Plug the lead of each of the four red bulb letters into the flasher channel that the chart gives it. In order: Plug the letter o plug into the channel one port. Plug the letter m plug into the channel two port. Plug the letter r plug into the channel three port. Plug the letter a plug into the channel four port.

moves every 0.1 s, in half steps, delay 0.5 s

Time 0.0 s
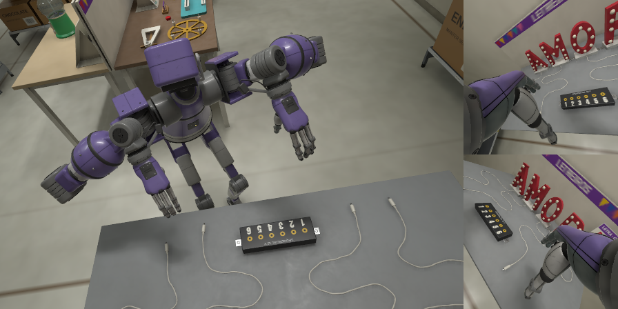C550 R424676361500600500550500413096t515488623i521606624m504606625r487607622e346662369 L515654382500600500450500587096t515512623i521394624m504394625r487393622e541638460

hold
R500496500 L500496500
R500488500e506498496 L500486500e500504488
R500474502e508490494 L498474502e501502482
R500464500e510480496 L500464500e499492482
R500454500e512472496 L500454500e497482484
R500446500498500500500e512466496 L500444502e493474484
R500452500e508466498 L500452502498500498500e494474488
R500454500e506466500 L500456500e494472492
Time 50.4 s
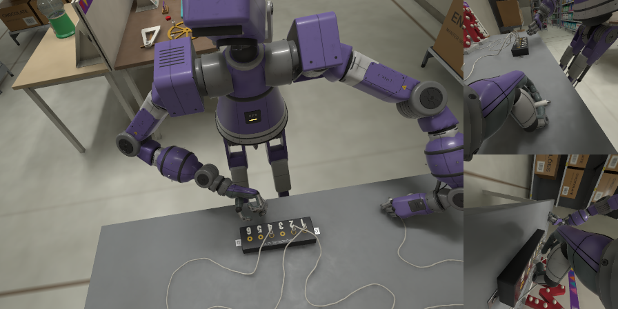C550 R483720359529546416594502533012t517528606i517566608m507543574r490540566e383671419 L600737372490589544597500523003t519468606i519442607m506457574r490460566e607649403

R428490494510500504500 L502498500t500492497i501508497m500500497r500500497
R444494494508500502500 L502494500m500500497
R450496494506502502500 L500492500t500494498i501507497m500500497r500500497
R454496495504502502500 L498488500t500498499i501503498m500500497r500499497
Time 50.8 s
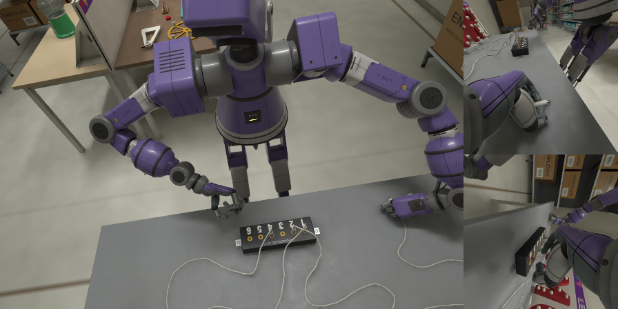C550 R463716359528554421594501534012t517528606i517566608m507544574r490540566e371651418 L600737372490589544597500523001t518466605i519443607m506457573r490460565e607649403

R456498495504500502500 L500480502m500500497
R462500497504500504500 L500472500m500500497r500499498
R480500499 L500472500m500499498r500499498
L500476500
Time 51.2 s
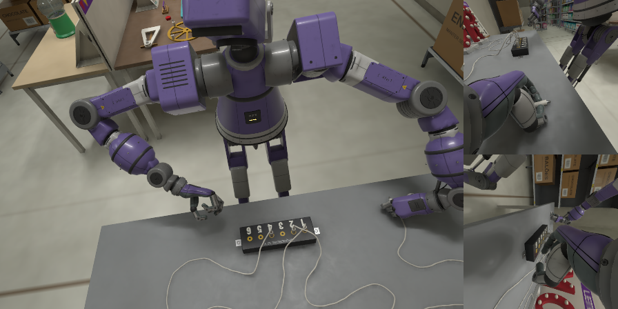C550 R447713358526561426594501534012t517528606i517566608m507544575r490540566e366635417 L600736372490589544597500523000t518465606i519444607m507457569r490460561e607649403

R500498498500500500500 L502486500
L500496500
hold
hold
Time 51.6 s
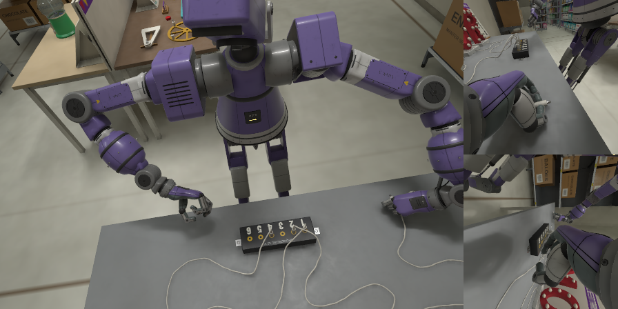C550 R438713357525564428594501534012t517528606i517566608m507544575r490540566e365628418 L600731372490589544597500523001t518466606i519443607m507456565r490459558e610645406

L498476490
L491450476
L475430457e508466494
L458430447498500500500
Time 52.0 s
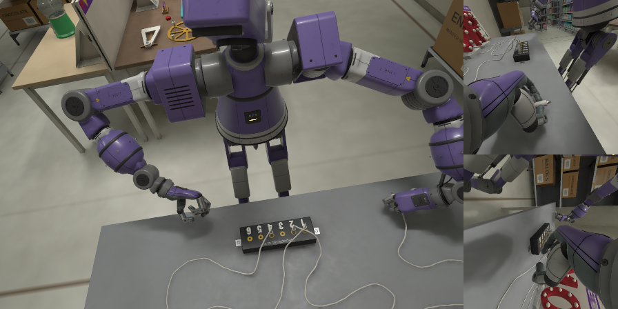C550 R438713357525565428594501534012t517528606i517566608m507544575r490540566e365628418 L600729372490589544597500522001t518466606i519443607m507456564r490458557e610644407

L444436442488498496500
L434446446476496493500
L425456452468494491500t501497498i501505498m500500499r500499500
L421464455464492489500t501496498
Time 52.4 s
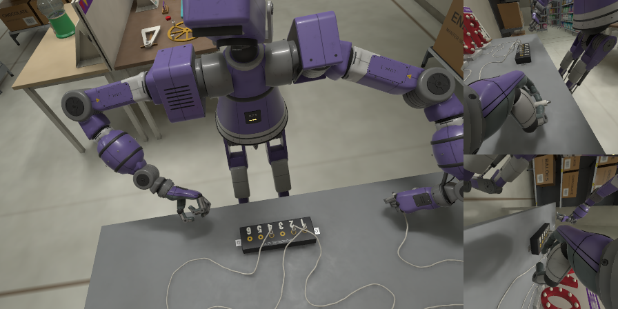C550 R438713357525565428594501534012t517528606i517566608m507544575r490540566e365628418 L599724369490589544597500523001t518466606i519443607m507456564r490458557e611642407

L417472457464492489500t501495498i501506497
L415476459464492489500t501494497i501507496r500499499
L411482463462494489500t501493497i501508496m500499499
L409484467462494489500t501492496
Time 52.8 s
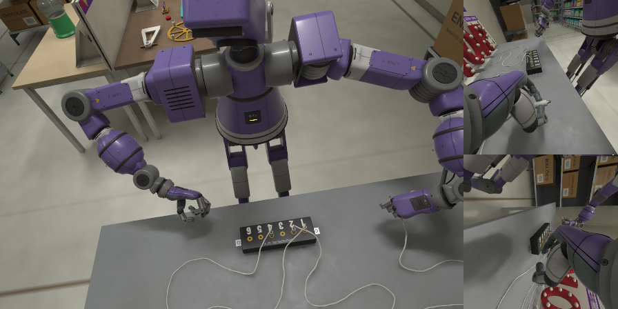C550 R438713357525565428594501534012t517528606i517566608m507544575r490540566e365628418 L588711358492593537597499524001t518466606i519443607m507456564r490458557e613636408

L407488471462494489500i501508496e496498486
L405492475462492489500t501491496i501509495
L403496479462494489500
L400500485462494489500
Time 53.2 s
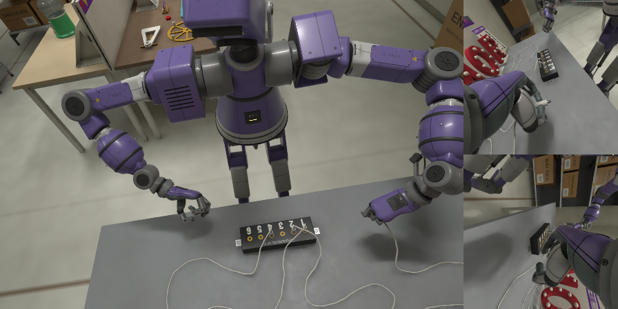C550 R438713357525565428594501534012t517528606i517566608m507544575r490540566e365628418 L572705347500599512596496529001t519466606i519444607m507456563r490457556e614632412

L400502487462494489500
L400502489462494489500
L402506493462494489500
L400508497462494489500
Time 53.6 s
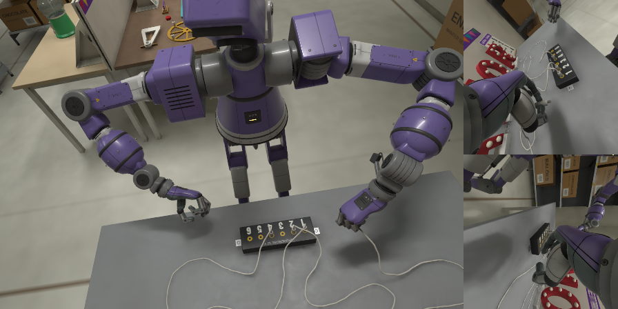C550 R438713357525565428594501534012t517528606i517566608m507544575r490540566e365628418 L550702339511598483593496536001t519466606i519444607m507455562r490456556e613633407

L400512503462492489500
L402516507462492489500
L402522513462492487500e397600469
L405528519462492487500e391592481
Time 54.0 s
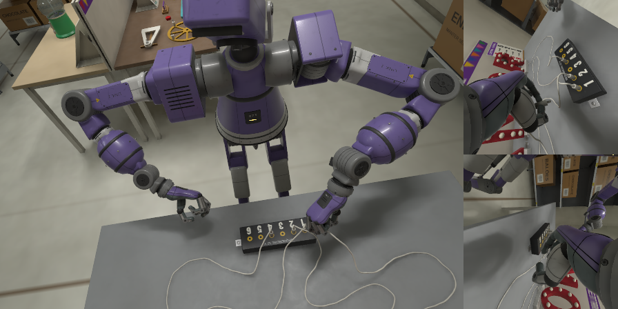C550 R438713357525565428594501534012t517528606i517566608m507544575r490540566e365628418 L530701335520589458592498540001t519466606i519444607m507455562r490456556e606646397

L407538529462492487500e388588496
L419546535464494487500
L441546536470494487500
L467542529478496491500
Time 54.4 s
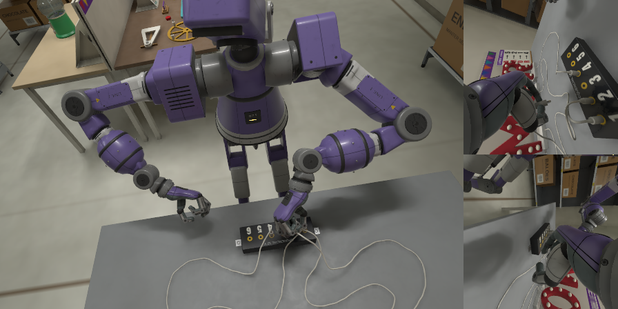C550 R438713357525565428594501534012t517528606i517566608m507544575r490540566e365628418 L509703335529573438590502545001t519466606i519444607m507455562r490456556e588666388

R500500500 L485528518488498496500
hold
hold
L500502500t501493497i501506497
